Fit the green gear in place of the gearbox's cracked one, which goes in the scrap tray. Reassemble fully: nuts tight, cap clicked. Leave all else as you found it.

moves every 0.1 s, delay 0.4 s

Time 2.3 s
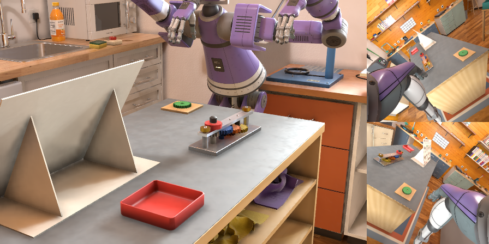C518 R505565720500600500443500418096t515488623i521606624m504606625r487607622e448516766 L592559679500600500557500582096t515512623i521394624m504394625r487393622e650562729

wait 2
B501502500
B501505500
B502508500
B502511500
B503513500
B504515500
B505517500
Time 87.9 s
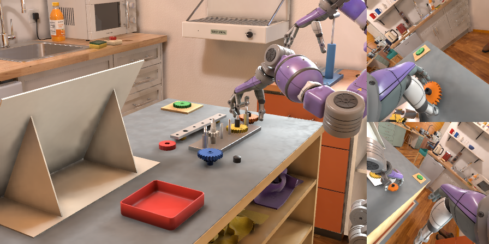C518 R603565656500600500406500535096t515488623i521606624m504606625r487607622e634516723 L553611625501600500582499443072t515497625i524410625m506410625r490459561e601587545

hold
hold
L500499500t500495500i500506500m500506500
L500497500t500490500i500512500m500511500r500500501
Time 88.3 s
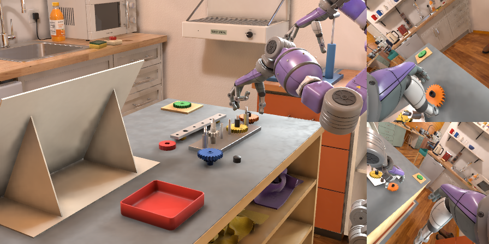C518 R603565656500600500406500535096t515488623i521606624m504606625r487607622e634516723 L553606625501600500582499443072t515497625i523410625m506410625r490460565e600586546

L500490499t500489500i500512500m500512500
L499483497t500489500i500511500m500511500
L494475487t500491500i500505500m500505500
L490472476500501500500t500497500i500504500m500504500
L485480465t500497500
L482492458500501501500t501497500i500502500m500503500r500500499
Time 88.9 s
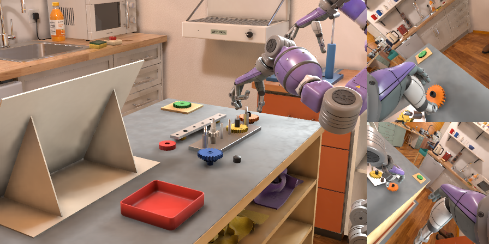C518 R603565656500600500406500535096t515488623i521606624m504606625r487607622e634516723 L553603624501600500582499443051t515487625i523422625m506421625r490460566e599584547

L481501455t501489498i500506499m500506498r500499498
L482506458500501500500t500499500i501500500m501500500r500499500
L487512471i500498500m500498500r500500501
L493516484m500497501
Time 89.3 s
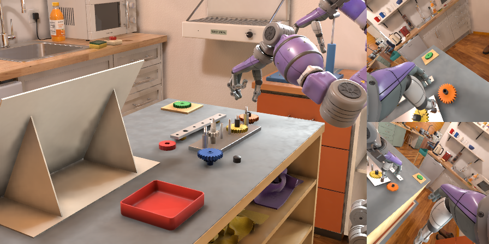C518 R603565656500600500406500535096t515488623i521606624m504606625r487607622e634516723 L548594613500600500581500442040t515481625i523427625m506426625r490460566e603578539

L497513494
L499507498t500501500
L500503500
L500502501
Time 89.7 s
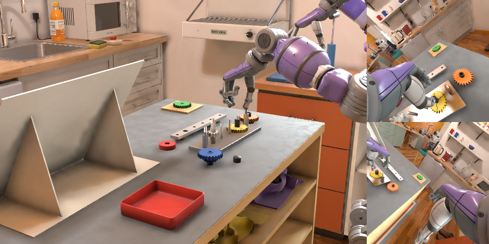C518 R603565656500600500406500535096t515488623i521606624m504606625r487607622e634516723 L541597598500600500581500441036t515478624i524427625m506427625r490460566e610574533

L500501501
hold
hold
L501507500t500494500i500504500m500505500
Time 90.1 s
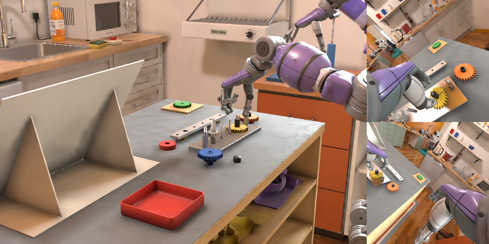C518 R603565656500600500406500535096t515488623i521606624m504606625r487607622e634516723 L541600597500600500581500441038t515479625i523426625m506427625r490460566e611574532

L502514500
L501515499i500504500m500505500
L500512500t500495500i500504500m500505500
L500508500t500496500i500504500m500505500
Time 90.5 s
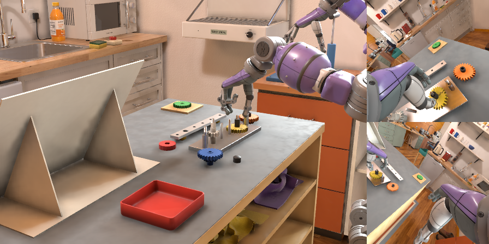C518 R603565656500600500406500535096t515488623i521606624m504606625r487607622e634516723 L541602597500600500581500441036t515478625i523427625m506428625r490460566e611574532

L500505500t500496500i500504500m500505500
Lt500496500i500504500m500505500
Lt500496500i500504500m500505500
Lt500495500i500504500m500505500
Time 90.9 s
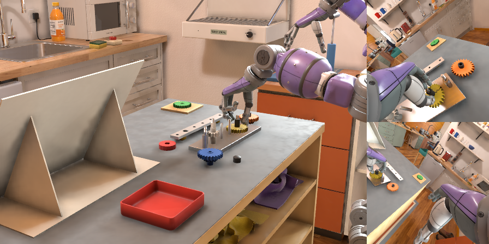C518 R603565656500600500406500535096t515488623i521606624m504606625r487607622e634516723 L541607597500600500581500441023t515471625i523433625m506435625r490460566e613574531

Lt500495500i500504500m500505500
Lt500500499i500504500m500505500
Lt500501499i500504500m500500499
Li500505500m500499499
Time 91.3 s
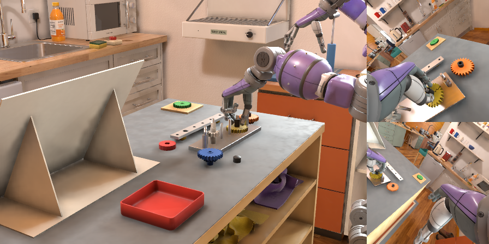C518 R603565656500600500406500535096t515488623i521606624m504606625r487607622e634516723 L541607597500600500581500441013t515467625i523438625m506441625r490460566e613574531

Li500505500
Lt500498500i500500499m500501500
Lt500494499i500500499m500503499r500500498
Lr500500497
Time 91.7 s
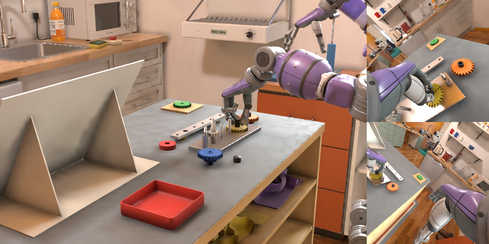C518 R603565656500600500406500535096t515488623i521606624m504606625r487607622e634516723 L541607597500600500581500441012t515468624i524442626m506442625r490460566e613574531

Li500502500
Lt500497499m500503499r500500497
hold
Li499502499r500499498
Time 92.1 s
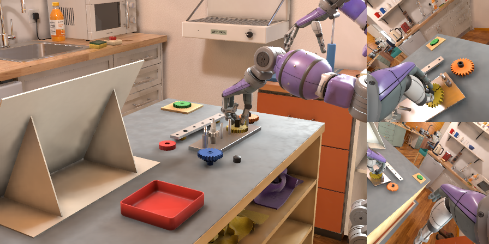C518 R603565656500600500406500535096t515488623i521606624m504606625r487607622e634516723 L541607597500600500581500441010t515467624i524442625m506442625r490460565e613574531

hold
L500498500
L500495500
L501491500
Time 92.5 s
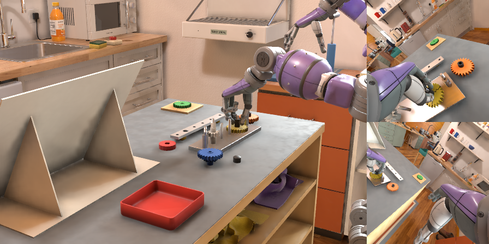C518 R603565656500600500406500535096t515488623i521606624m504606625r487607622e634516723 L541607597500600500581500441010t515467624i524443625m507442625r490460562e613574531

L501487500t501495499i500501500r500500499
L500482500
L499478503
L497482517500499500500
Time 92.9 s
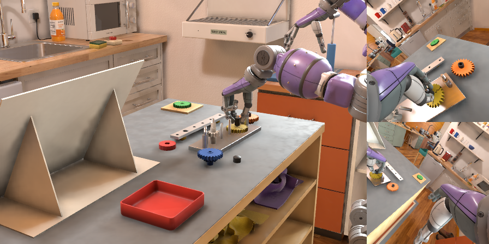C518 R603565656500600500406500535096t515488623i521606624m504606625r487607622e634516723 L541605597500600500581500441010t515467624i523443625m507442625r490459561e612574531

L494488533
L492496546
L490502552
L490506554
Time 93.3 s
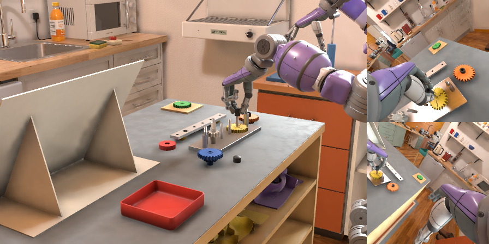C518 R603565656500600500406500535096t515488623i521606624m504606625r487607622e634516723 L541597600500600500581500442010t516467624i524442625m507442625r490459560e608576535

L491509554500499500500
L492520546i499502499
L494530535i499503499
L497533520500500501500t500495499r500499499e500513510
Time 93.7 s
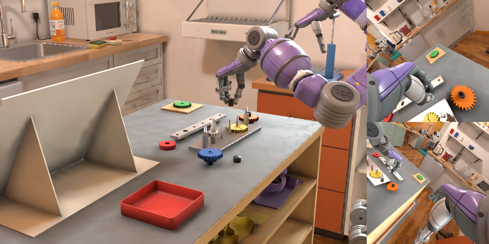C518 R603565656500600500406500535096t515488623i521606624m504606625r487607622e634516723 L537597621500600500581499442010t516467624i524442625m507442625r490459560e594584552

L499528508
L500517501
L500508500
hold
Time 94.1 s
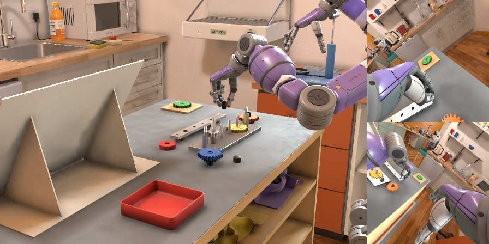C518 R603565656500600500406500535096t515488623i521606624m504606625r487607622e634516723 L535608637501600499582499442010t515467624i523443625m507442625r490459560e589590564

hold
hold
L500502500t500497499i500501499m500502499
L500503500t501500500i500501500m500501500
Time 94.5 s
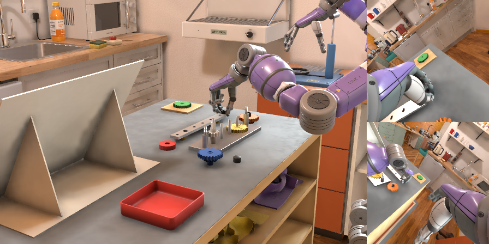C518 R603565656500600500406500535096t515488623i521606624m504606625r487607622e634516723 L535613637500600499582500443010t515467624i523443625m507442625r490458559e590592563

Lt500501500i500499500m500499500
Lt500502500i500498500m500498500
Lt500502500i500497500m500497500
Lt500503500i500497500m500497500
L500498500t500508500i500491500m500491500r500501503
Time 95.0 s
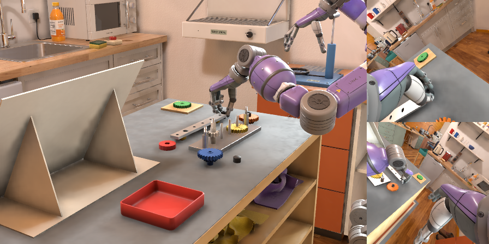C518 R603565656500600500406500535096t515488623i521606624m504606625r487607622e634516723 L535614637500600500582500443011t515468625i524443625m507442625r490458559e591592563

L500495500t500512500i500486500m500486500r500501504
L500489500t500516500i500482500m500483500r500501505
L500484500t500517500i500481500m500482500r500501504
L500477499t500518500i500482500m500482500
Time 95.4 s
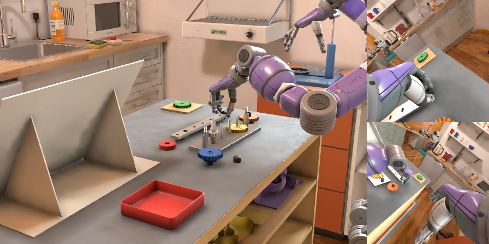C518 R603565656500600500406500535096t515488623i521606624m504606625r487607622e634516723 L535614637500600499582500443017t515471625i523439625m507439625r490458559e591592563

L501470496500502500500t500518500i500482500m500482500
L503465486500503500500m500487500
L505464474500504500500
L506475461500504500500i500498500
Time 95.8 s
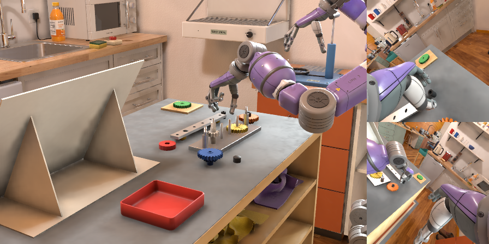C518 R603565656500600500406500535096t515488623i521606624m504606625r487607622e634516723 L535608637500600500582500443057t515489625i524418625m507418625r490460565e589589564

L508489452500504499500
L509498449501504499500
L509501449501504500500
L508507453500503500500e533483461
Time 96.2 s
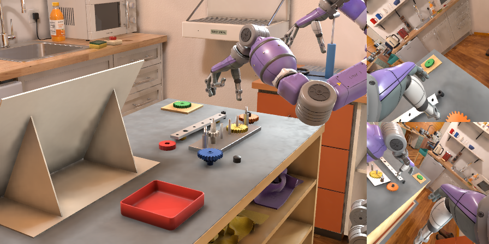C518 R603565656500600500406500535096t515488623i521606624m504606625r487607622e634516723 L536594629499600500579500439087t515504625i524403625m507402626r490460566e590583557

L507512457500503499500e534482465
L505517471500503499500
L502519487500502500500
L500515496
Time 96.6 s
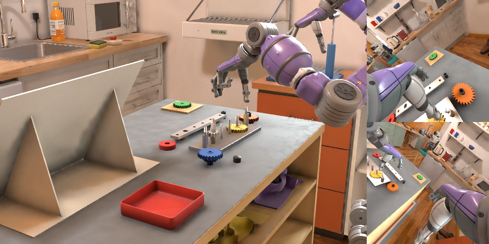C518 R603565656500600500406500535096t515488623i521606624m504606625r487607622e634516723 L539593608499600501575501434088t515505625i524402625m507402626r490460566e603578539

L500508499
L500504500
L500502500
hold
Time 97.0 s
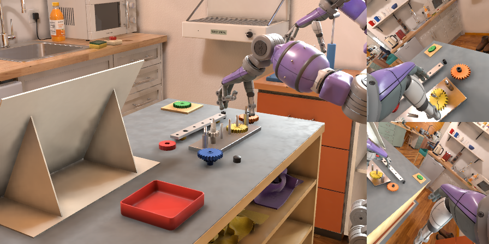C518 R603565656500600500406500535096t515488623i521606624m504606625r487607622e634516723 L541600597500600501573501432088t515505625i524402625m507402626r490460566e611574533

hold
hold
L500507500t500496500i500505500m500504500
L500514501499501500500
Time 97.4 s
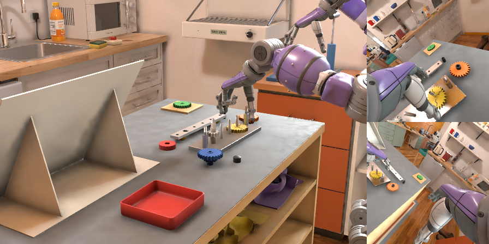C518 R603565656500600500406500535096t515488623i521606624m504606625r487607622e634516723 L541602597500600501573501432088t515505625i524402625m507402626r490460566e611575532

L500516500i500505500m500505500
L500515500t500497500i500505500m500505500
L500513500t500497500i500505500m500505500
L500510500t500497500i500505500m500505500
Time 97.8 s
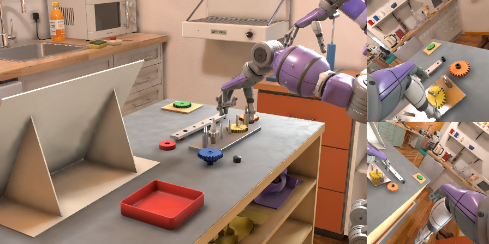C518 R603565656500600500406500535096t515488623i521606624m504606625r487607622e634516723 L541605597500600500573500431081t515501625i524406625m507405626r490460566e612575532

L500507500t500497500i500505500m500505500
L500504500t500497500i500505500m500505500
Li500505500m500505500
Lt500497500i500505500m500505500
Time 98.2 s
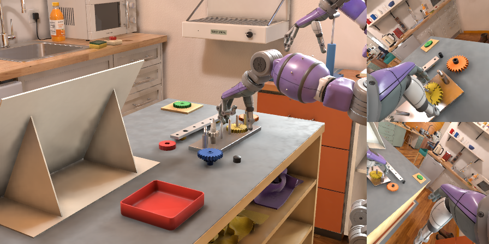C518 R603565656500600500406500535096t515488623i521606624m504606625r487607622e634516723 L541610597500600500572500431072t515498625i524412625m507411626r490460566e612576532

Lt500497500i500505500m500505500
Li500505500m500505500
Lt500497500i500499500m500500499
Li500501500m500502499
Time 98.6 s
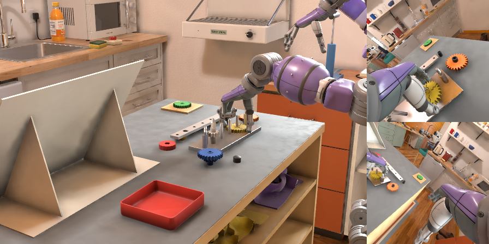C518 R603565656500600500406500535096t515488623i521606624m504606625r487607622e634516723 L541611597500600500572500431062t515494625i524418625m507417626r490460566e613576532

Lt500492500i500504500m500505499r500500498
Lt500487499i499508499m500508499r500500497
Li499508499
L500497500t501486499i499509499m500509499r500500497
L500494500r500500497
L500488500
L500482500r500500497
L500476500
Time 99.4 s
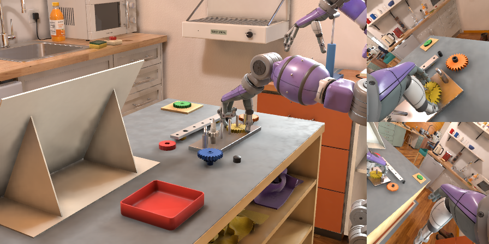C518 R603565656500600500406500535096t515488623i521606624m504606625r487607622e634516723 L541611597500600500572500431057t515492624i524420625m506419625r490460563e613576532

L498471498500499499500
L488471487500495499500r500499498
L476475475500491500500
L467480466500488500500
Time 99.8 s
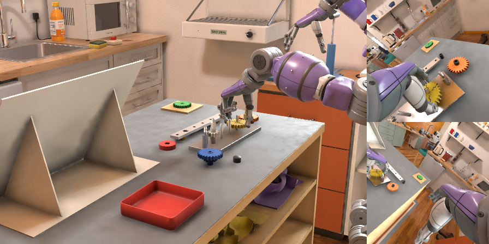C518 R603565656500600500406500535096t515488623i521606624m504606625r487607622e634516723 L541605597500600500572500431057t515492624i524421625m506420626r490460559e611575533

L463485463499487500500m500507498r500499499
L462487462499488501500
L463487463499488501500
L470489470499490501500r500499499
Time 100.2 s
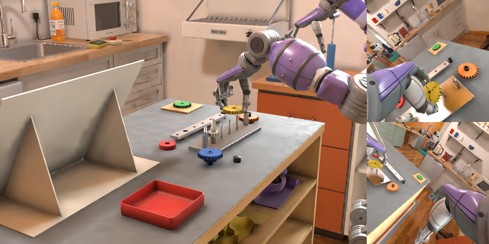C518 R603565656500600500406500535096t515488623i521606624m504606625r487607622e634516723 L534594590500600500579500438057t516492624i524421625m506420626r490459557e606575536

L478493479499493500500
L489496489499496501500
L496499496
hold
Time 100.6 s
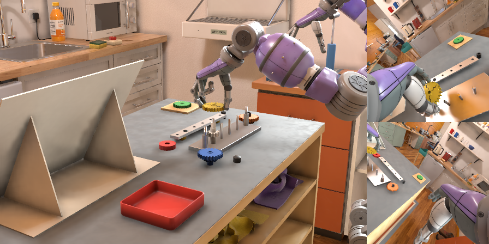C518 R603565656500600500406500535096t515488623i521606624m504606625r487607622e634516723 L518588575501600500588499453057t516492624i524421625m506421625r490458556e599574542

hold
hold
B500502500
B499505500
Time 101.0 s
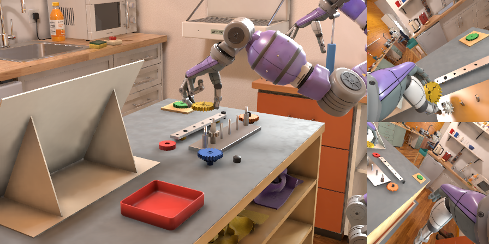C518 R603565656500600500406500535096t515488623i521606624m504606625r487607622e634516723 L514586570500600499591500457057t516492624i524421625m506421625r490457555e598573544

B498510500
B498514501
B497518501
B497521500
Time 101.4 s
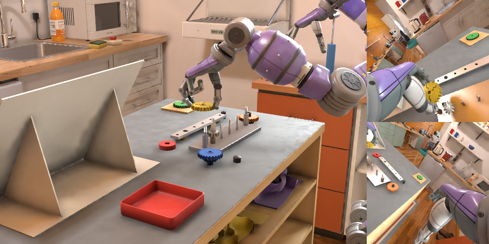C518 R603565655500600500406500535096t515488623i521606624m504606625r487607622e633516722 L514586570500600499590500457057t516492624i524421625m506421625r490457555e598573543

B496525500
B496528501
B495531501
B495532501
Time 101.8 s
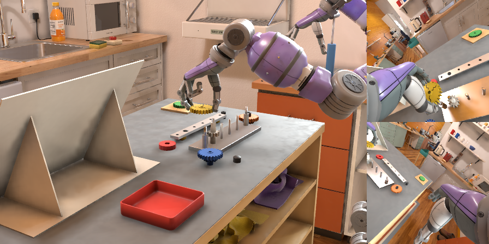C518 R602565648500600500406500535096t515488623i521606624m504606625r487607622e632516715 L512587562500600499591500458057t516492624i524421625m506421625r490457555e596573535

B494535501
B494537501
B494537500
L500500500 B494538500
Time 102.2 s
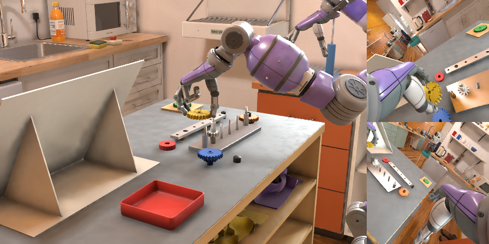C518 R599565635500600500406500534096t515488623i521606624m504606625r487607622e629516702 L510587549500600499591500458057t516492624i524421625m506421625r490457555e594573522

B494538501
B494539501
B494538501
B494537501
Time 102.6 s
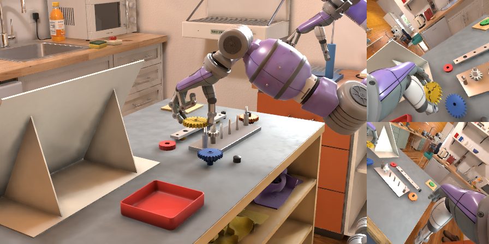C518 R596565619500600500406500534096t515488623i521606624m504606625r487607622e626516685 L507587532500600499591500458057t516492624i524421625m506421625r490457555e591573506

B494536501
B494534501
B495530500
B496528500
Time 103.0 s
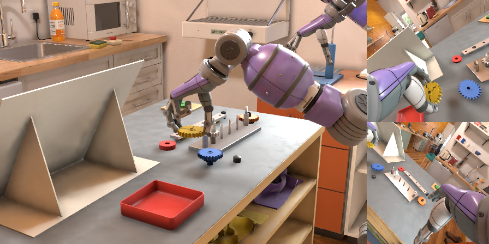C518 R593565602500600500406500534096t515488623i521606624m504606625r487607622e622516669 L504587515500600499591500458057t516492624i524421625m506421625r490457555e588573489

B496526501
B496523501
B497519500
B498515500
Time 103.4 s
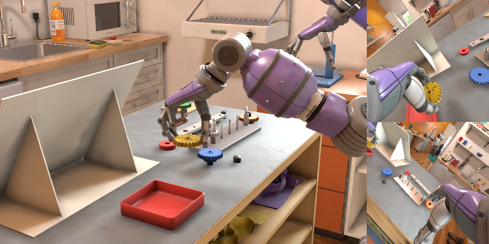C518 R590565588500600500406500534096t515488623i521606624m504606625r487607622e620516655 L502586502500600499591500458057t516492624i524421625m506421625r490457555e586573475

B498511500
B499508500
hold
hold
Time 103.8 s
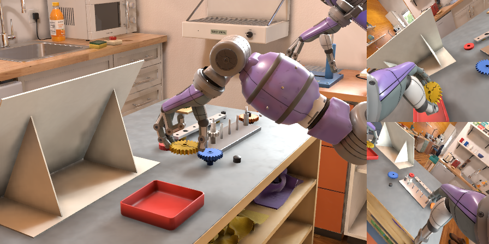C518 R588565579500600500406500534096t515488623i521606624m504606625r487607622e618516647 L500587493500600499591500458057t516492624i524421625m506421625r490457555e584573467

hold
hold
hold
hold
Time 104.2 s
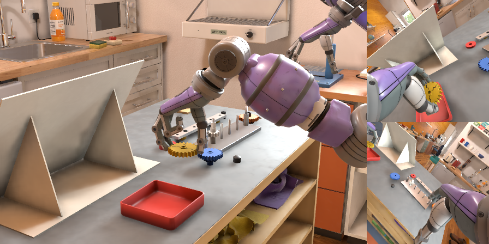C518 R588565577500600500406500534096t515488623i521606624m504606625r487607622e618516645 L499587491500600499591500458057t516492624i524421625m506421625r490457555e584573465

hold
L500498500
L499497499
L495504494
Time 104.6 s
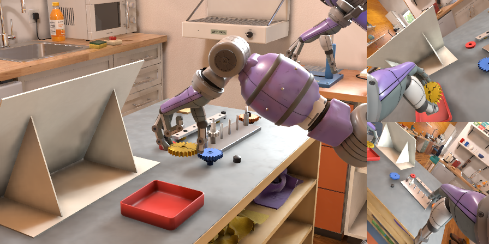C518 R588565578500600500406500534096t515488623i521606624m504606625r487607622e618516645 L500587491500600499591500458057t516492624i524421625m506421625r490457555e584573465

L490513487
L485526480
L483535478
L485535481
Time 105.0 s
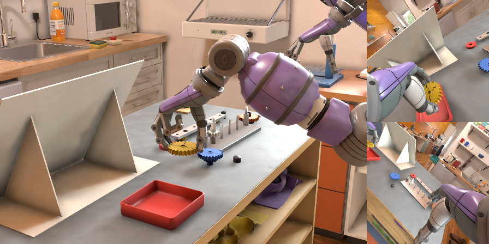C518 R588565578500600500406500534096t515488623i521606624m504606625r487607622e618516645 L499587490500600499591500458057t516492624i524421625m506421625r490457555e583573465

L490527487
L495515494
L499507498
L500503500500500500500
